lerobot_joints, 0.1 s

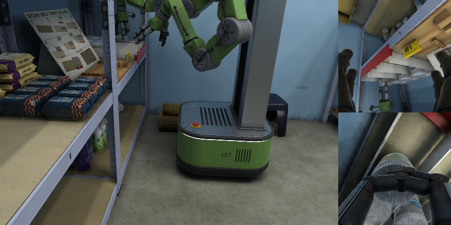R joints 29 53 30 24 129 135 -23, 616 -490 572, 0 0 -100, -56 83 0, 0, tips 18 27 96, 18 -4 118, -18 49 147, -18 -49 147. L joints -41 -23 54 113 132 133 27, 392 -85 610, 46 -43 -78, 79 59 13, 126, tips 18 74 147, 18 -74 147, -18 -74 147, -18 74 147. Torso joints 274. Base. Camera 222 1321 817, 4 -92 -39, -100 -6 3
{"right_j1.pos": 28.6, "right_j2.pos": 52.8, "right_j3.pos": 30.3, "right_j4.pos": 23.6, "right_j5.pos": 129.3, "right_j6.pos": 135.1, "right_j7.pos": -23.4, "right_grip.pos": 0, "right_thumb_x.pos": 18.4, "right_thumb_y.pos": 27.1, "right_thumb_z.pos": 95.5, "right_index_x.pos": 18.4, "right_index_y.pos": -3.6, "right_index_z.pos": 118.0, "right_middle_x.pos": -18.4, "right_middle_y.pos": 49.1, "right_middle_z.pos": 146.8, "right_ring_x.pos": -18.4, "right_ring_y.pos": -48.8, "right_ring_z.pos": 146.7, "left_j1.pos": -41.3, "left_j2.pos": -22.6, "left_j3.pos": 54.0, "left_j4.pos": 112.9, "left_j5.pos": 132.4, "left_j6.pos": 133.1, "left_j7.pos": 27.2, "left_grip.pos": 100, "left_thumb_x.pos": 18.4, "left_thumb_y.pos": 74.0, "left_thumb_z.pos": 146.5, "left_index_x.pos": 18.4, "left_index_y.pos": -74.1, "left_index_z.pos": 146.7, "left_middle_x.pos": -18.4, "left_middle_y.pos": -74.0, "left_middle_z.pos": 146.9, "left_ring_x.pos": -18.4, "left_ring_y.pos": 73.5, "left_ring_z.pos": 147.1, "t1.pos": 273.6, "forward.pos": 0.0, "left.pos": 0.0, "turn_left.pos": 0.0}

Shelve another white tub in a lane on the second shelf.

{"right_j1.pos": 28.5, "right_j2.pos": 53.5, "right_j3.pos": 28.2, "right_j4.pos": 24.2, "right_j5.pos": 130.5, "right_j6.pos": 133.4, "right_j7.pos": -22.1, "right_grip.pos": 0, "right_thumb_x.pos": 18.4, "right_thumb_y.pos": 27.9, "right_thumb_z.pos": 100.0, "right_index_x.pos": 18.4, "right_index_y.pos": -11.8, "right_index_z.pos": 109.0, "right_middle_x.pos": -18.4, "right_middle_y.pos": 32.4, "right_middle_z.pos": 145.9, "right_ring_x.pos": -18.4, "right_ring_y.pos": -32.3, "right_ring_z.pos": 145.8, "left_j1.pos": -41.3, "left_j2.pos": -22.7, "left_j3.pos": 54.0, "left_j4.pos": 112.9, "left_j5.pos": 132.4, "left_j6.pos": 133.0, "left_j7.pos": 27.2, "left_grip.pos": 100, "left_thumb_x.pos": 18.4, "left_thumb_y.pos": 74.0, "left_thumb_z.pos": 146.5, "left_index_x.pos": 18.4, "left_index_y.pos": -73.8, "left_index_z.pos": 146.8, "left_middle_x.pos": -18.4, "left_middle_y.pos": -73.4, "left_middle_z.pos": 146.9, "left_ring_x.pos": -18.4, "left_ring_y.pos": 74.4, "left_ring_z.pos": 147.2, "t1.pos": 273.6, "forward.pos": 0.1, "left.pos": 0.0, "turn_left.pos": 0.0}
